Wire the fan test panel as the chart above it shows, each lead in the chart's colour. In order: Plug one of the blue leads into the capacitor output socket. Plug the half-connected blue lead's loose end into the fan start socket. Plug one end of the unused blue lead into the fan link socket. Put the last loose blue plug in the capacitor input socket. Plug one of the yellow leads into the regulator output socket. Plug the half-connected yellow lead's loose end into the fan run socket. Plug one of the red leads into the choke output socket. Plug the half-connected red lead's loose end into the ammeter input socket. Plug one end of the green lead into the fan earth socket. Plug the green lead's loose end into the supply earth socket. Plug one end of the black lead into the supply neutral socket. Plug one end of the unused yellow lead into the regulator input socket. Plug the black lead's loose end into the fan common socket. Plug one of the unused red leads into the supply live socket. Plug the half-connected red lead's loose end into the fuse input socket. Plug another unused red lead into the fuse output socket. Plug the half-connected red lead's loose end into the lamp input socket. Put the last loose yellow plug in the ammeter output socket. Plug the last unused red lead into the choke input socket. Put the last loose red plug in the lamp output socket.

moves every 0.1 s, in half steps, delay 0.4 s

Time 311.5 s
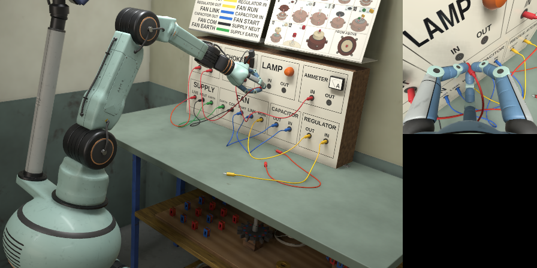C519 R561596674584546528492563422007t500488644i510505645m490506645e453538594

Rt500503499
Rm517496491
hold
hold
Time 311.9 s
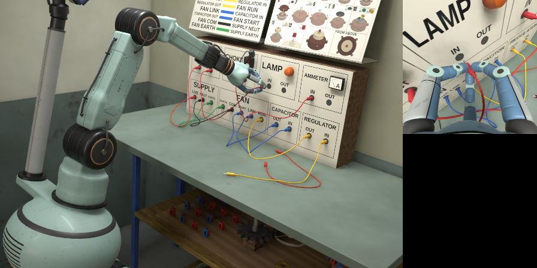C519 R561596674584546528492563423007t500488644i511505645m490506645e453538594

R505500504500498500500m518496490
R512500512501496498500i482496490
R514502513504496497500
R508502511
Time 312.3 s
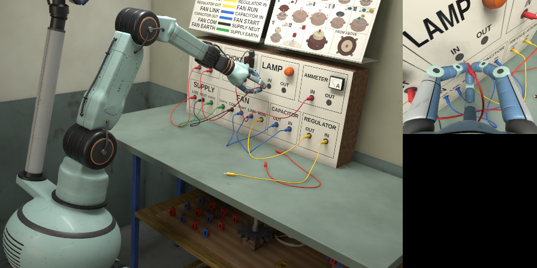C519 R561596674584546528492563423008t500488644i511505645m490506645e453538594

R504502506i483497491
R505504504t500502499
R505504504
R505502504
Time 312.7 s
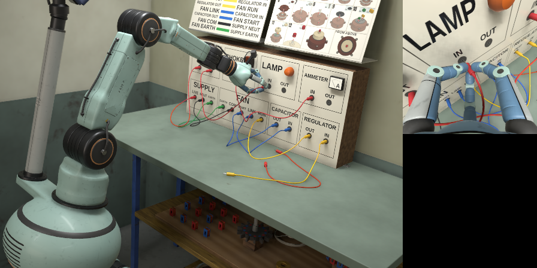C519 R563596676584544531494564423008t500488644i510505645m490506645e455539596

R506500505i482497490
R508500506
Ri483497491m517496491
R503500504
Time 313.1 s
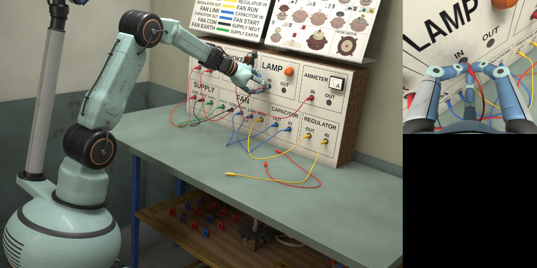C519 R564597677584544531494564424008t500488644i510506645m490506645e456539597

hold
Rt500501500
Rt500502499i480495488m520495488
R506500505t500510495i472490480m528490480
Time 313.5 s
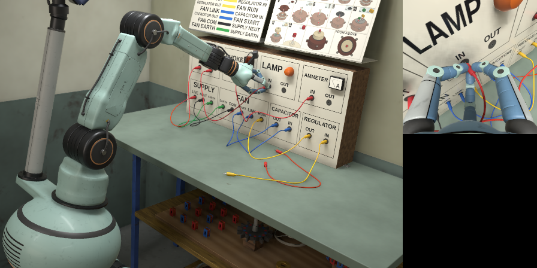C519 R565596678584544531494564424008t500488644i510506645m490506645e456540597

R513500510t500513492i469488475m531487475
R517502515t500512493i468488475
R518502517i469488476m530487477
R516502514t500510495i470489478m530488478
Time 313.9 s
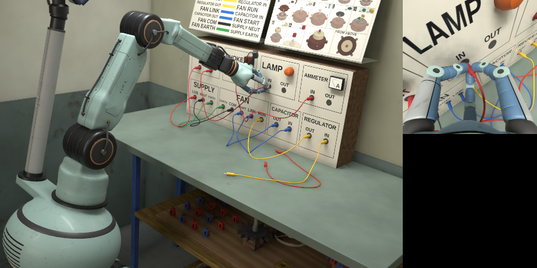C519 R565596678584544531494564424007t500488644i510506645m490506645e457540597

Rt500514492i474484480m526483479
R510504507i474483479
R504504502
R503504499
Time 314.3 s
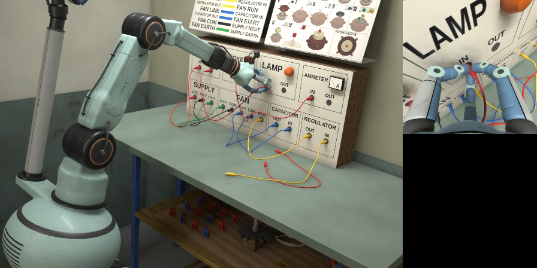C519 R566596680584544531494564424005t500492642i510507644m491508645e458541599

R501502498
R501502498
Rt500515490i473486479m527485479
hold
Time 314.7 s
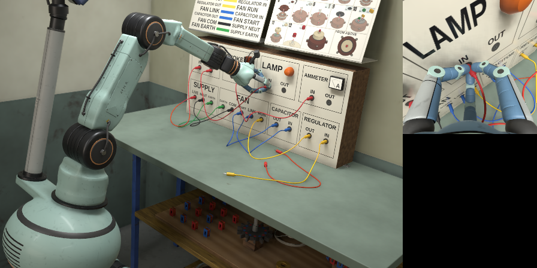C519 R566596680584544531494564424005t500492642i510506644m490507645e458541599

hold
R501502498
R499502497
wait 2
Rt500508495i485493491m514492491
Rt500501500i499500500m501500500
Rt500498500i502501500m498501500
Rt500498500i502501500m498501500
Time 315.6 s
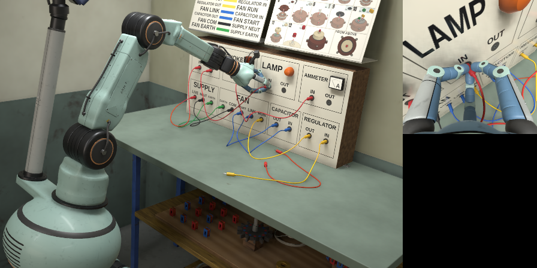C519 R566596679584544531495564424005t500490642i510505644m490506645e458541599

Rm499501499
hold
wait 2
R500500500t500498500i502501500m498501501
R495500496t500497500
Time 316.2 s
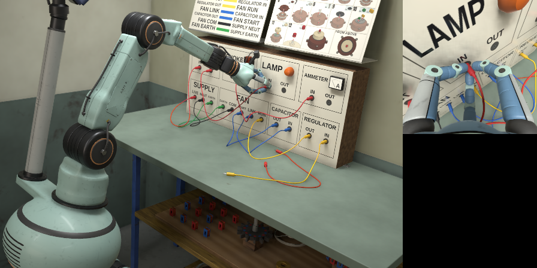C519 R566596679584544531494564424011t500487643i513506645m488507645e457541598

R485496489502500501500m499501500
R469490481505502504500i503502500m497502500
R452486466516510512500t500497502i503503501m496502501
R438488444535524523500t500496503i503503501m496502501
R439496432547538531500t500495503i503503501m497502501
R448506427552546535500
